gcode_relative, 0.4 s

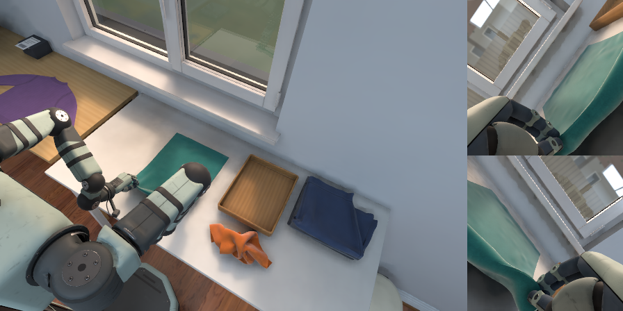R 414 -114 65, 41 0 -91, 91 6 41, 0, tips 18 40 101, 19 52 107, 8 49 106, -11 42 103. L 394 104 67, 41 2 -91, -91 5 -41, 0, tips 17 -38 102, 18 -51 106, 7 -44 104, -10 -41 103. Base. Camera 87 -461 1028, 55 25 -80, 50 -86 7

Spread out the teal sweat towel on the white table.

T1 G91 G1 X-32.7 Y-0.4 Z-26.7 A0.1 B1.8 C0.0 S0.0
T2 G91 G1 X-34.8 Y-0.7 Z-29.3 A-0.1 B1.6 C-0.3 S0.0
